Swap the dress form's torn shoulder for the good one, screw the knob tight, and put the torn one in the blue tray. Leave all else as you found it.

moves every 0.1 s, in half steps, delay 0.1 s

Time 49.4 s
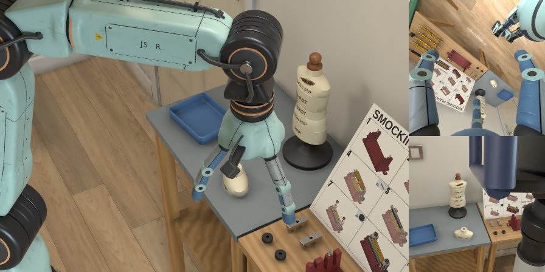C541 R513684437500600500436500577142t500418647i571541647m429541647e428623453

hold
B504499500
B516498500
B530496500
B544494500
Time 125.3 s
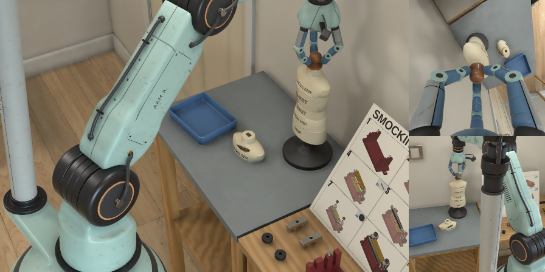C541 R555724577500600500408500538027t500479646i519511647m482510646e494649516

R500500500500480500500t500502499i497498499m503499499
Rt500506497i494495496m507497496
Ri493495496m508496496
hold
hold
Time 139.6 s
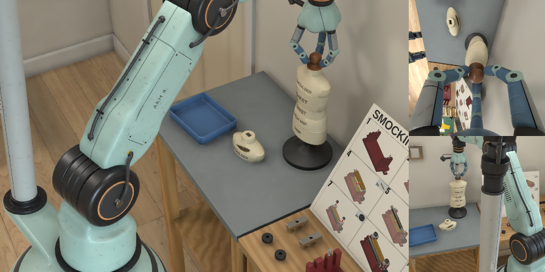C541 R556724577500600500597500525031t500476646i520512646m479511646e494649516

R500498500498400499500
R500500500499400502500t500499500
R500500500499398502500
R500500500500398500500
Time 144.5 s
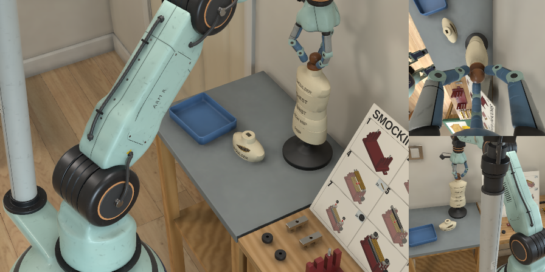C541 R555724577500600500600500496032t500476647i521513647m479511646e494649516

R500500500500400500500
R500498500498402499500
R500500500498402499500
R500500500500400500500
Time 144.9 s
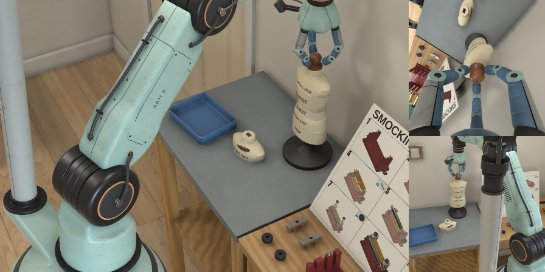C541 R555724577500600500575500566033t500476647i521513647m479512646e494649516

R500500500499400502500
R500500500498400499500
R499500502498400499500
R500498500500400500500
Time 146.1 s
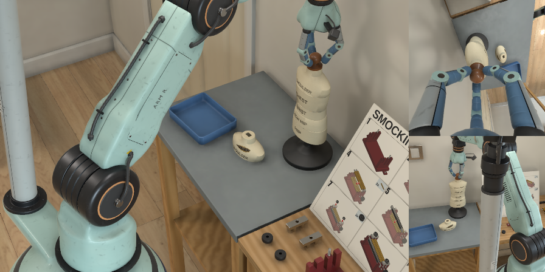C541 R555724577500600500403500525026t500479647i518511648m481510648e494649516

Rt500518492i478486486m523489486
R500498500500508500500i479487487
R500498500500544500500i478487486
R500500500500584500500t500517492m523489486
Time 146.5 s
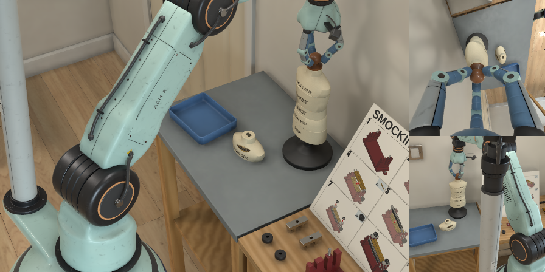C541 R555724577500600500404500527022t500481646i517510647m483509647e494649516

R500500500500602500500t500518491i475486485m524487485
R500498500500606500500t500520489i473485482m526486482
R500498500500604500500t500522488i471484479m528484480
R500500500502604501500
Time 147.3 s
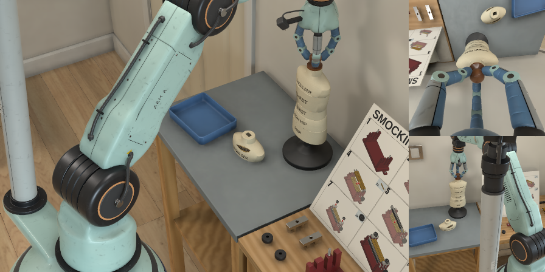C541 R555724577500600500521500598022t500482646i517509646m484509646e494650516

R502498501503606500500
R502498501503600500500
R502498501500580500500
R502498501500558500500
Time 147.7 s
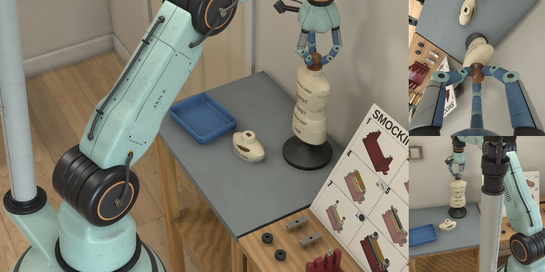C541 R555724577500600500584500555022t500481646i517509646m484509646e494649516

R502498501501544498500
R502498501501542498500
R502498501500542500500
R502498501500542500500
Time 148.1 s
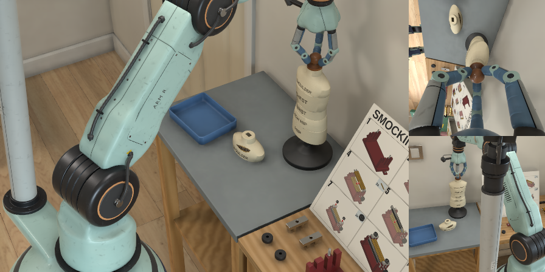C541 R555724577500600500598500519022t500481646i518508646m484510646e494649516

R502498501500530500500i469487480m526483481
R502498501501520498500
R502498501501516498500
R502498501500514500500
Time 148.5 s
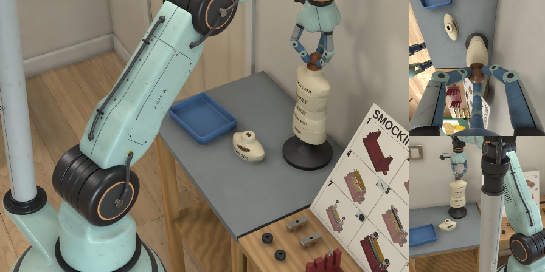C541 R555724577500600500600500495022t500481646i518508646m484510646e494649516

R502498501500514500500
R502498501500514500500
R500500500500498500500
Ri468488480m526482481
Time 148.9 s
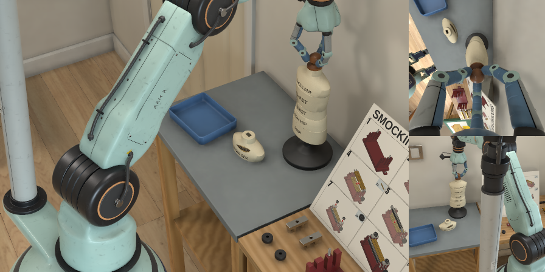C541 R555724577500600500599500484022t500482646i518508646m485510646e494650516

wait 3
Rt501518491i473488484m523485485
R500498500t500508497i488495495m510493495
R500496500t500499500i501500500m499500500
R500496500t500497500i502501500m498501500
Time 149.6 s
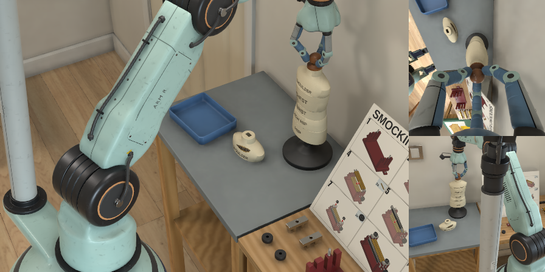C541 R555724577500600500599500488022t500481646i518509647m484510647e494649516

R500494500t500496500i503502500m496502500
R500490500t500486500i511508499m487507499
R500478500t500488500
R497464500i507505500m492505500
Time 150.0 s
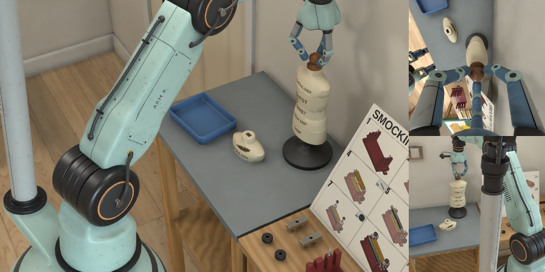C541 R555723577500600500599500488035t500474646i523512647m479513647e494649516

R479464502500498500500m497502500
R458474504500494500500
R439496505500490500500
R432520505499488502500
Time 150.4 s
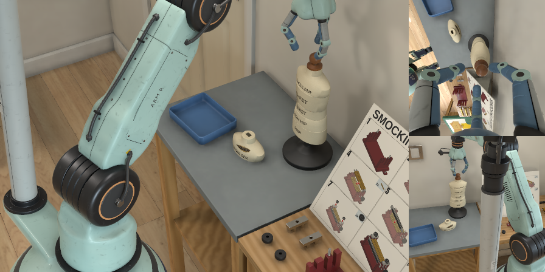C541 R551716577500600500599500490052t500466646i530517647m471517646e490646515

R432550505499488502500
R438576504500486500500
R443592503500486500500
R450596503502486501500
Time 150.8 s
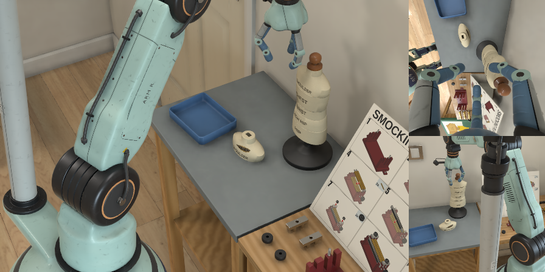C541 R536727578500600499600500500052t500466646i530517647m470517646e483641513

R455600504502486501500
R459598505500486500500
R461600506500484500500
R462602504500484500500
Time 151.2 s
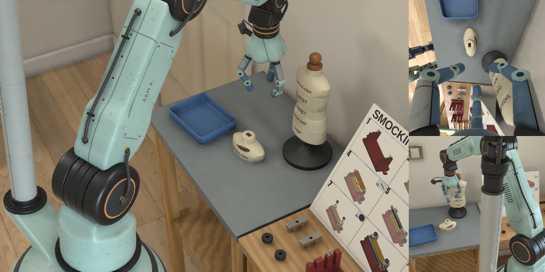C541 R526748579500600500599500510052t500466646i530517647m470517646e482643517

R468600504500486500500
R472592504502488501500
R480574503502490501500
R490550503501492498500
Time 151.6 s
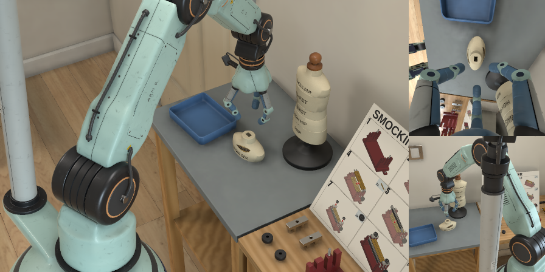C541 R518770580500600499598501521052t500466646i530517647m470517646e485650525

R496524499
hold
hold
hold
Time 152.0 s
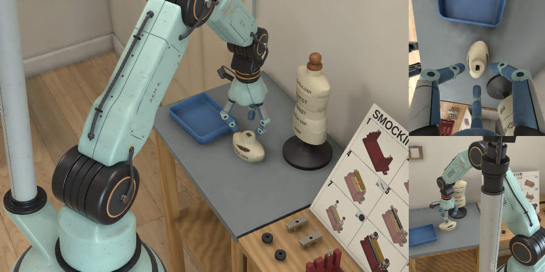C541 R517777580500600500597500525052t500466646i530517647m470517646e485652527

hold
R502512501t500504500i496498499m504498500
R504524501
R504530501t500500501i498499500m501499500
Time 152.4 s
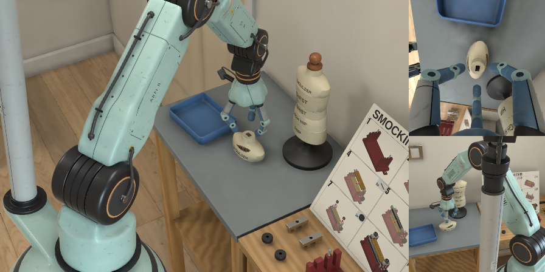C541 R517779580500600500597500525048t500468646i528516646m472516646e486653528

R502532501500502500500t500504499i493496498m506496498
R500530500t500501500i500500501m500499500
R500524500t500506498i495497498m506497498
R500516500t500500501i502501501m499501501
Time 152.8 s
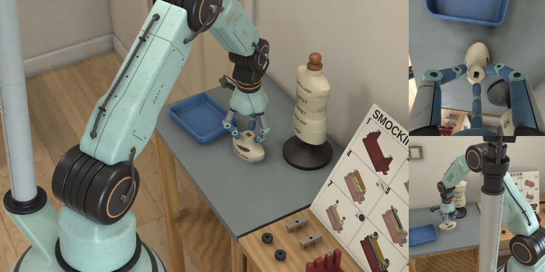C541 R517785580500600500597500524041t500471646i524514646m475514646e488657530

R500506500t500504501i496498501m503498501
Rt500509501i492496501m508496501
R498500499500498500500t500504499i495497499m505497499
R500500500t500509496i488493494m512493495
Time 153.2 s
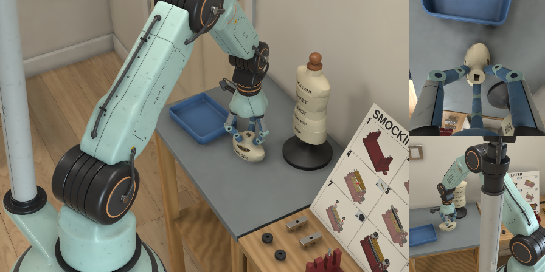C541 R517787580500600500597500524032t500476647i521512647m479512647e488658531

Rt500515493i481489489m518489490
Rt500516492i481489489m519489489
Rt500515493i482489490
R500496500m518490490
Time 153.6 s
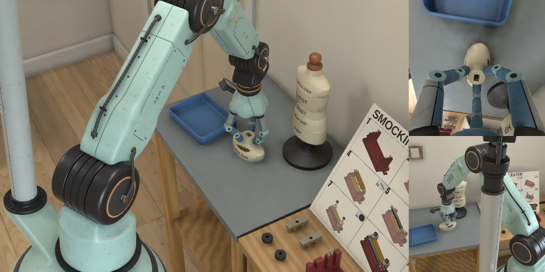C541 R517787580500600500597500525030t500477646i520512646m480511646e488658531

R500480500
R495460504
R481448516
R465444531
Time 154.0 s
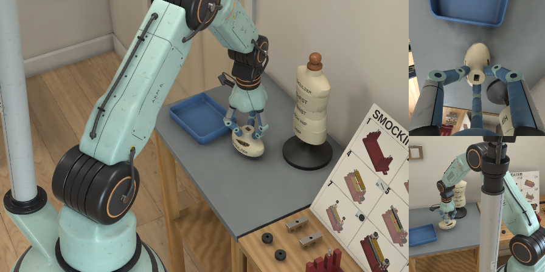C541 R516781581500600500597500525030t500477646i520511646m480511646e487656530

R449456549
R434470563
R426486570500498503500
R426498570
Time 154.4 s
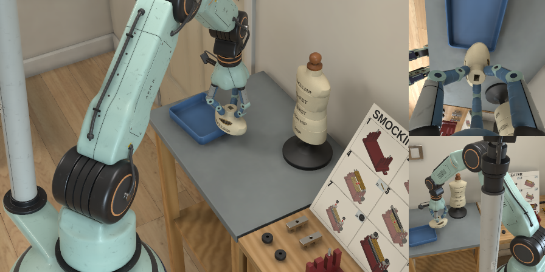C541 R504773593500600500597500525030t500477646i520511646m480511646e480653531

R428508569
R435516562
R451516546
R468510531
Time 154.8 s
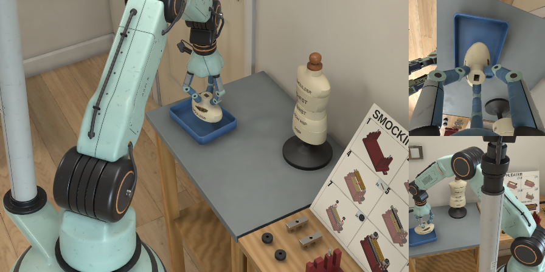C541 R489775607500600499597501525030t500477646i520511646m480511646e473658539

R485504517
hold
hold
hold
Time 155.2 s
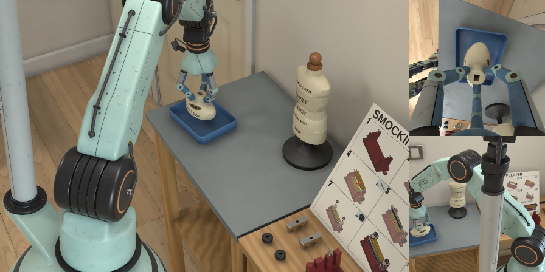C541 R486776610499600500597501525030t500477646i520511646m480511646e471661542

R500516500
R500532500
R500538500
R500536500
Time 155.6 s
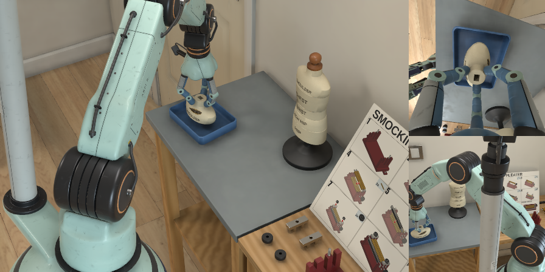C541 R486780610499600500597501525030t500477646i520511646m480511646e471663543

R500528500
R500518500
hold
R500502500
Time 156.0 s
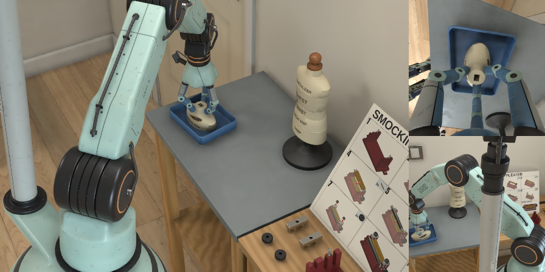C541 R486786610499600500597501525030t500477646i520511646m480511646e472666545

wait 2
Rt500511495i487491493m513491493
R500498500t500504499i495497498m505497498
R500496500t500499500i501501500m499501500
R498490499t500497500i502502500m497502500
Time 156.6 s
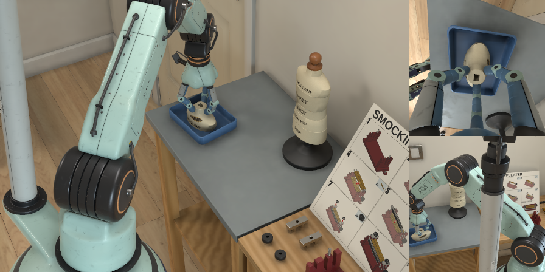C541 R486786610499600500597501525031t500476646i520511646m480511646e472666545

R498470499t500495500i504502500m496502500
R500450497t500483500i515509500m485508500
R498428489t500482500i517510500m484509500
R494410481m487508500
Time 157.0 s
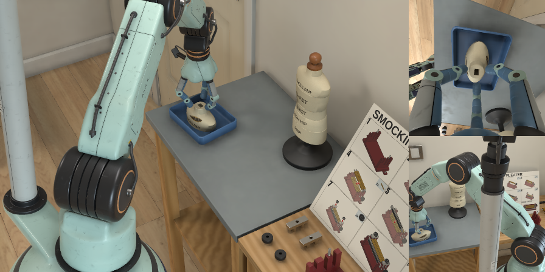C541 R486780610499600500597501525045t500468647i526515646m474515646e471662543

R492402474
R493412472498500499500i502501500
R494432478
R496458485
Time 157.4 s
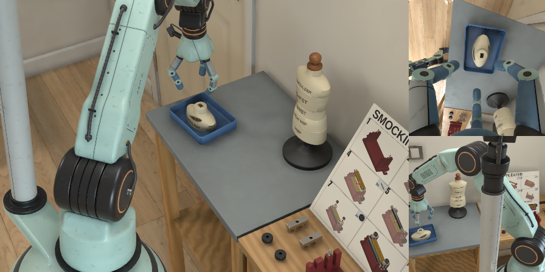C541 R485760605500600501597500526074t500455646i539523646m462522646e468649533

R499476494
hold
R500500500
hold
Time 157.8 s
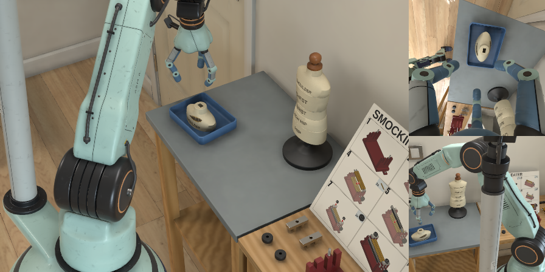C541 R484754603500600500597500526074t500455646i539523646m461522646e467646530

hold
hold
hold
hold
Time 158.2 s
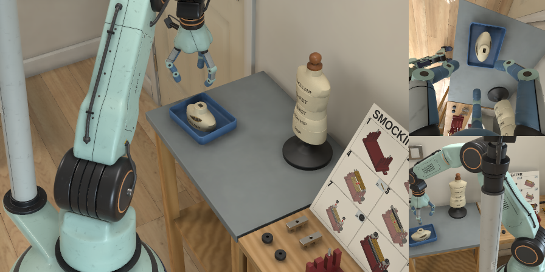C541 R484754603500600500597500526074t500455646i539523646m461522646e467646530

hold
hold
